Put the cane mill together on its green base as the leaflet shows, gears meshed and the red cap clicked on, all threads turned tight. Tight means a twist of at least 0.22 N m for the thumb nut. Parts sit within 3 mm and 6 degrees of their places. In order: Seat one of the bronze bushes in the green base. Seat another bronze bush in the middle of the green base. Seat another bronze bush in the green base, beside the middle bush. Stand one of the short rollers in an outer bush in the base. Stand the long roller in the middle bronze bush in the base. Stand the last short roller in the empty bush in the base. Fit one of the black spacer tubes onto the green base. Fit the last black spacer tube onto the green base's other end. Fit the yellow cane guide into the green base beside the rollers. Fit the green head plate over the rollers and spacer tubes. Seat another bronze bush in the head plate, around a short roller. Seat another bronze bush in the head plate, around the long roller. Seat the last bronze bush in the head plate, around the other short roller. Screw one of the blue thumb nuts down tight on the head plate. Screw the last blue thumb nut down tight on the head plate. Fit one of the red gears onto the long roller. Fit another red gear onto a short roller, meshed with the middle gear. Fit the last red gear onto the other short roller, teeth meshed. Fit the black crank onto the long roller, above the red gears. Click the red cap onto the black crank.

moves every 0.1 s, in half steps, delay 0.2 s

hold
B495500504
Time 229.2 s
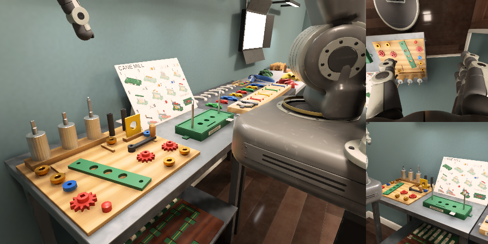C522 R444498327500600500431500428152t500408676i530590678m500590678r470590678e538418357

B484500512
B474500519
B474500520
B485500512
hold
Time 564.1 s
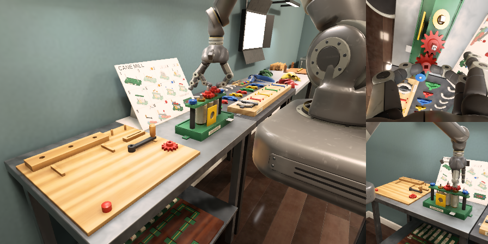C522 R534554487500600500407500537016t500478658i530596676m500517660r470597676e557434405

R500512500
hold
R501504498
hold
Rt500507497i500499500m500488494r500499500
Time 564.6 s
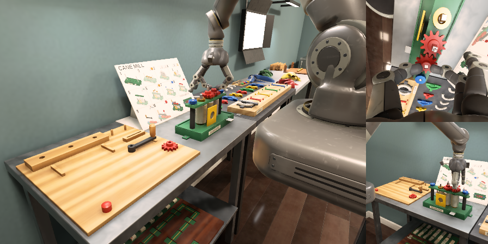C522 R534556487500600500407500538016t500478658i530596676m500517660r470597676e556435406

Rt500502499m500496498
Rt500499500i500501500m500501500r500501500
Rt500498500i500501500m500502500r500501500
R500504500t500496500m500504500
Rt500495500m500505500
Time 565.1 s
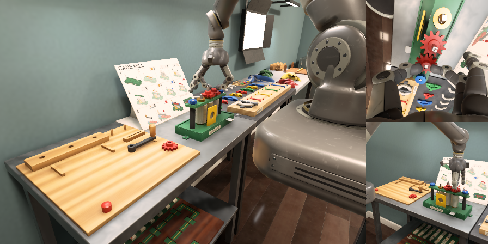C522 R534557486500600500407500538016t500478658i530596676m500517660r470597676e557435406

R500502500t500491500i500514492m500511500r500513492
Rt500495500i500517490m500508500r500520487
Ri500516490m500505500r500520487
Ri500516489m500501500r500515489
R500498500i500513491r500509493
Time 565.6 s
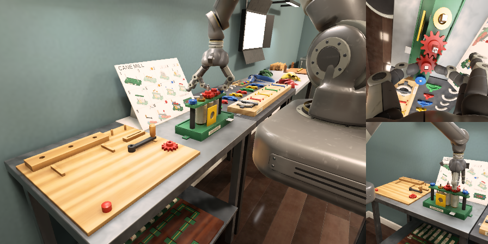C522 R534557486500600500408500538034t500470658i530609669m500528660r470611667e556435406

R500488500t500501500i500509493r500506495
R500476500i500504497
R497456495500498500500
R490442485500496500500
R473454457500486500500
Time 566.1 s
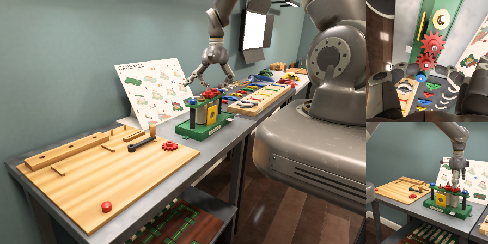C522 R534553486500600500407500538034t500470658i530623658m500528660r470624658e557434405

R455478431501474498500i500502498
R450496426501468498500
R453508429500466500500
R456514434498464499500
R456518434498464499500
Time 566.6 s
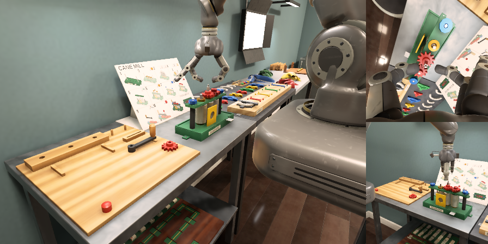C522 R524546472500600501402500518034t500470658i530623659m500528660r470624657e557427393

R456520434498464499500
R458520434498464499500
R458520434499464502500
R456522434499464502500
R456522434498464499500
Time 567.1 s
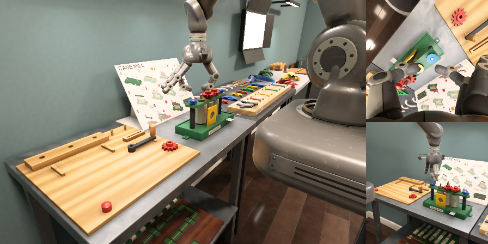C522 R512551453500600500402501483034t500470658i530623659m500528660r470624657e556424387

R458522436498464499500
R458526436500464500500
R460530437500464500500
R461536439500464500500
R462542444499464502500
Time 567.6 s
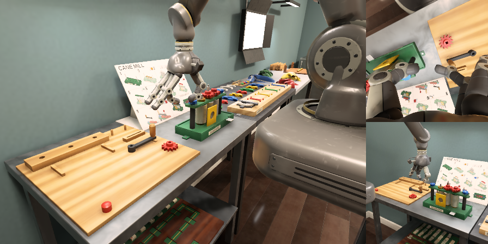C522 R501558435501600501414501450034t500470658i530623659m500528660r470624657e553423383

R465554447498464501500
R468562452500468500500
R477568464500476500500
R487566480499486502500
R496550493499494502500
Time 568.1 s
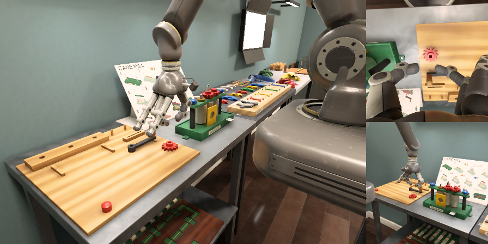C522 R491572420501600500435501424034t500470658i530623659m500528660r470624657e545427386

R499530498
R501512498
hold
hold
hold
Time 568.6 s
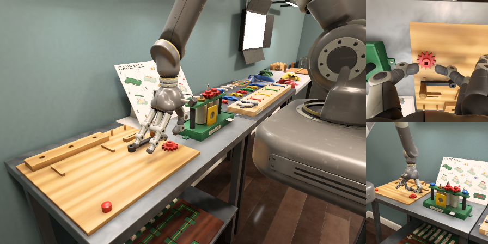C522 R490582418500600500438500421034t500470658i530623659m500528660r470624657e539432391

R497508503i500502498m500499500
R496516505t500502499i500501499m500496498r500499501
R496524505t500500499i500502498m500499500r500500499
R497528503t500501500i500503497
R499526502r500501499
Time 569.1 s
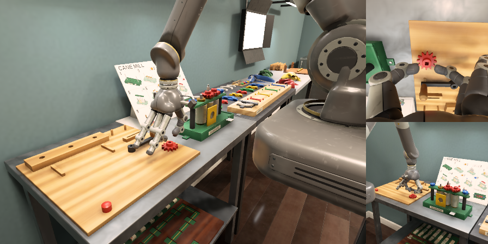C522 R489584419500600500438500422032t500471658i530622659m500526659r470624658e538433392

R500520500i500504496
hold
hold
hold
hold
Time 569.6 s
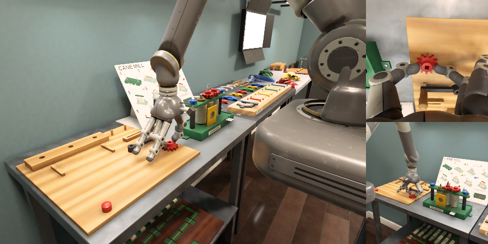C522 R489589420500600500438500422032t500471658i530622659m500527660r470625657e534436395

Rt500504500i500503497m500496500
Rt500505500m500495500
Rm500495500
Rt500503500i500503497m500495500
Rt500503500m500495500
Rt500503500m500495500
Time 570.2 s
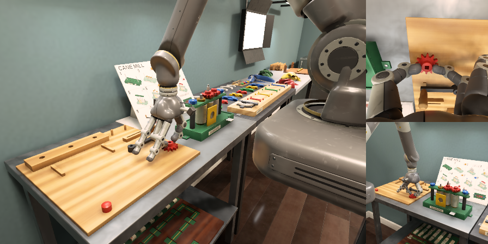C522 R489589420500600500438500422023t500476658i530621660m500522660r470625657e535436395

Rt500499500m500501500
Rt500501498i500503497m500495497r500498502
Rt500504497i500499500m500490495r500493506
Rt500507496i500495504m500486493
Rt500505498i500494504m500492496r500492506
R502492501m500493498r500492506
R500478500m500493497r500492506
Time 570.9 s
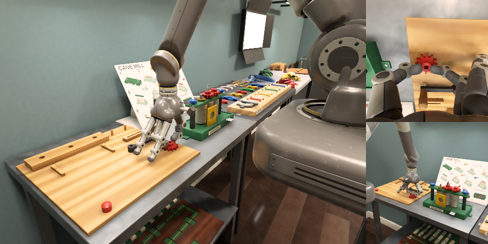C522 R489589420500600500438500422017t500477657i530616665m500517659r470620661e535436395

R500454500500502500500t500506498m500492497r500492505
R502432501500508500500t500507497m500490496r500494504
R503420505500518500500i500505497m500489495r500495503
R504418507500528500500t500508496i500504497m500488494r500494503
R506422510500534500500
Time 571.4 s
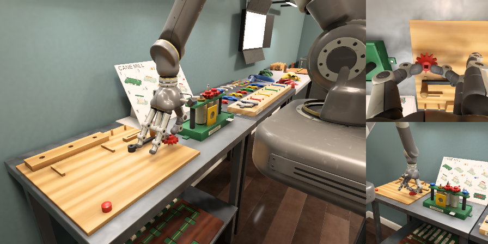C522 R489580420500600500436500423016t500478658i530607671m500517660r470608669e540431390

R509428513498536499500t500509496i500500499m500486493r500494503
R511434520498536499500i500495503m500485492r500494503
R514436525500538500500i500492505r500494503
R519438530501536498500t500510495i500492505
R524442534501536498500
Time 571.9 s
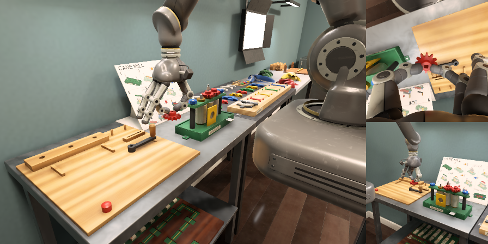C522 R491559423500600500415500447016t500478658i530609669m500517661r470600674e549423380

R528450541500536500500i500496502r500498501
R531458546500536500500
R535468551498536499500i500497501
R536476556498536499500
R538482558501536498500i500497501
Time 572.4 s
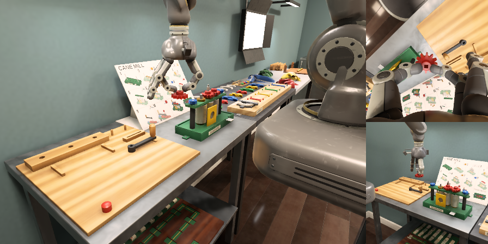C522 R498544433500600500402500480016t500478659i530600674m500517661r470596676e556419375

R538488558501536498500i500496502
R538492558500536500500
R540496559500536500500
R542500559502534501500
R541508561502532501500
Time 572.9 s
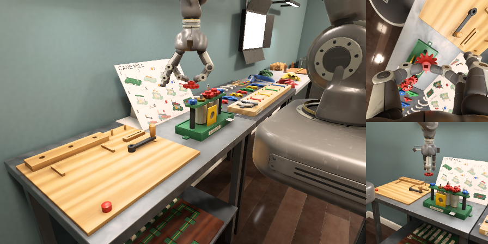C522 R509540449500600499401500515016t500478659i530596676m500517661r470595676e557421379

R536522556501524498500
R531536546501516498500
R518534526
R507524506
R501514498
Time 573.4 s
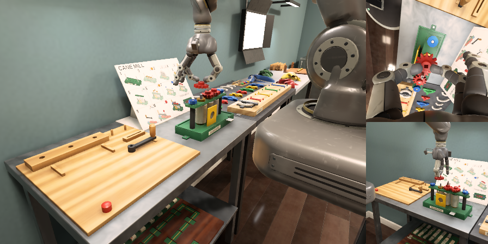C522 R519545465501600499409501541016t500478659i530595677m500517661r470595676e555425388

R498508499
R498504499
R501502498
hold
R500500500
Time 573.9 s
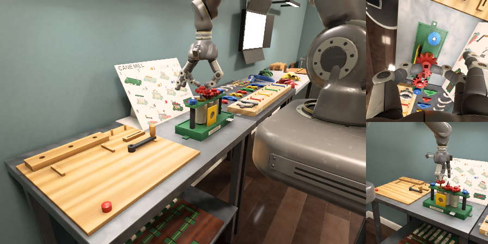C522 R520549466501600500409501541016t500478659i530595677m500517661r470595676e555426391

hold
hold
hold
R496502501496502499500t500510494m500486493
R493506504494502498500
R495510505496502499500
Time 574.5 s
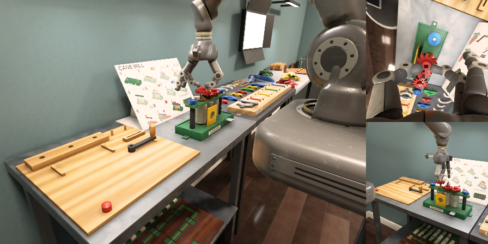C522 R520549465501600500409501541016t500478659i530595677m500517661r470595676e554426391

R498510501
R500508500500500500500
R500508500
R500506500
hold
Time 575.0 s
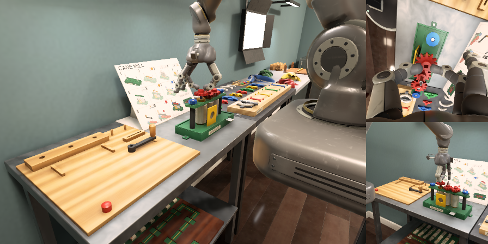C522 R519552466501600497409502542016t500478659i530595677m500517661r470595676e553428394

hold
R500500500500494500500
R500502500500490500500
R500506500
R500508500
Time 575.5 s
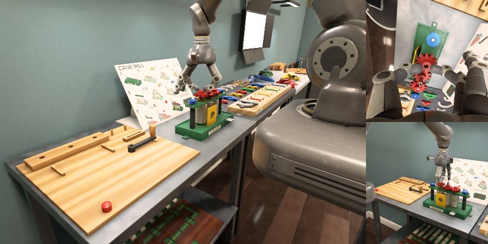C522 R519553466502600497408503539016t500478659i530595677m500517661r470595676e553428394

R500514500
R500516500
R498510499
hold
hold
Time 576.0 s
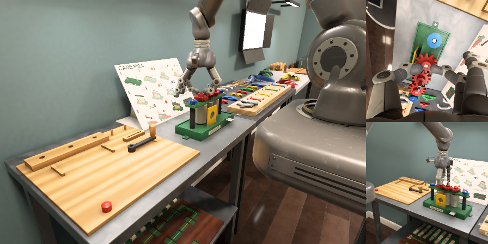C522 R519556466502600497408502538016t500478659i530595677m500517661r470595676e552429396

R500504500
Rt500508496m500489495
Rt500503499m500496499
Rt500499500m500501500
Rt500498500m500502500
Rt500496500m500504500
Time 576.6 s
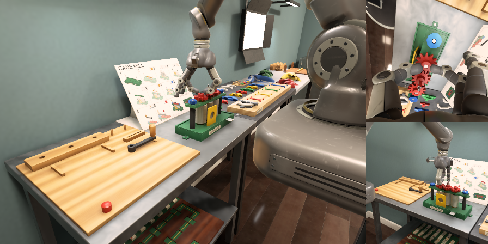C522 R519556466501600497408502538016t500478659i530595677m500517661r470595676e552429396

Rt500495500m500505500
Rt500491500i500515492m500509500r500514492
Rt500495499i500522487r500517491
Ri500522486r500517490
Ri500514490r500515490
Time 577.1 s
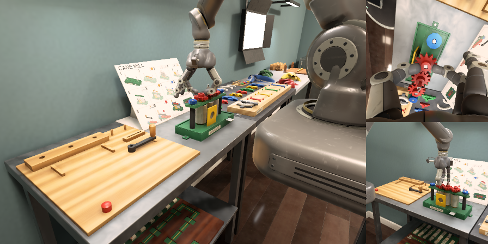C522 R519557466502600497407502538026t500473659i530597675m500522661r470598675e552429396

Ri500510492r500513490
Rm500500499
R500498500t500501500i500504496r500505495
R500490500
R501476498
